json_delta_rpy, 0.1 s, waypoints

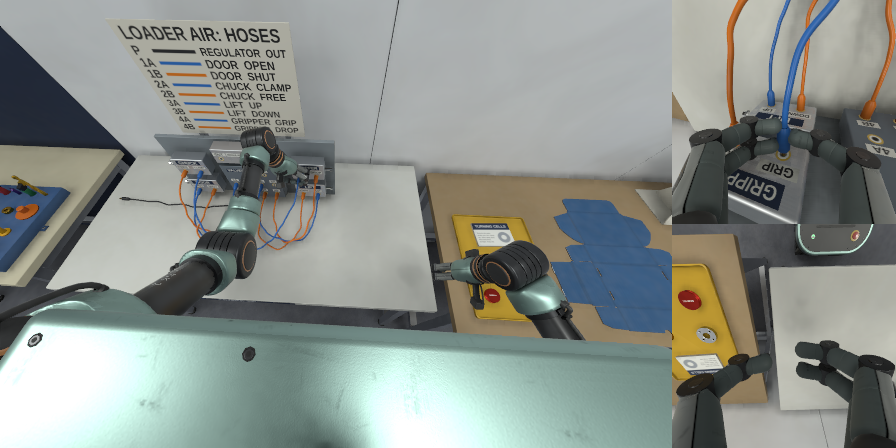R 328 -300 184, 24 1 -97, -3 100 0, 22, tips 0 -20 129, 12 19 130, -12 19 130. L 649 167 161, 21 -30 -93, 6 95 -30, 7, tips 0 13 130, 12 -10 131, -12 -12 132. Base. Camera 118 2 790, 50 3 -86, 6 -100 0

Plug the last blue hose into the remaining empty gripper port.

{"right": {"position": {"x": 1.4, "y": 0.3, "z": -0.3}, "rotation": {"roll": -0.3, "pitch": -0.3, "yaw": 0.0}, "thumb": {"thumb_x": 0.0, "thumb_y": -0.6, "thumb_z": 0.2}, "index": {"index_x": 0.0, "index_y": 0.5, "index_z": -0.2}, "middle": {"middle_x": 0.0, "middle_y": 0.8, "middle_z": 0.0}}, "left": {"position": {"x": 10.4, "y": 0.8, "z": 1.9}, "rotation": {"roll": 0.0, "pitch": -0.6, "yaw": 0.2}, "grip": 0.00, "thumb": {"thumb_x": 0.0, "thumb_y": -20.0, "thumb_z": -15.0}, "index": {"index_x": 0.0, "index_y": 16.0, "index_z": -11.0}, "middle": {"middle_x": 0.0, "middle_y": 19.0, "middle_z": -12.0}}, "base": {"forward": 0.0, "left": 0.3, "turn_left": 0.0}}
